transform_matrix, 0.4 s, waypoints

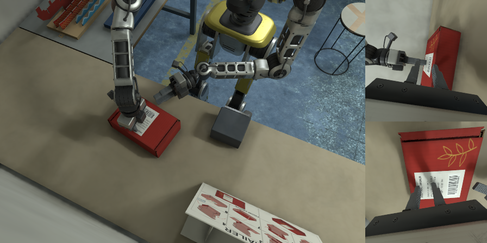R 571 -112 81, 0 0 -100, -99 -13 0, 28. L 443 -102 93, 89 -43 -14, -12 6 -99, 31. Base. Camera 836 267 990, -36 -24 -90, -53 85 -1
right matrix: 0.129 -0.992 -0.003 0.571 -0.992 -0.129 0.000 -0.112 -0.001 0.003 -1.000 0.081; gripper: 0.028
left matrix: -0.435 -0.124 0.892 0.443 -0.901 0.059 -0.431 -0.102 0.001 -0.990 -0.138 0.093; gripper: 0.031
base: 0.000 0.000 0.000

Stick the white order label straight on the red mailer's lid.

right matrix: 0.129 -0.992 -0.003 0.521 -0.992 -0.129 0.002 -0.109 -0.003 0.003 -1.000 0.086
left matrix: -0.434 -0.124 0.892 0.419 -0.901 0.060 -0.430 -0.100 -0.001 -0.990 -0.138 0.095; gripper: 0.079
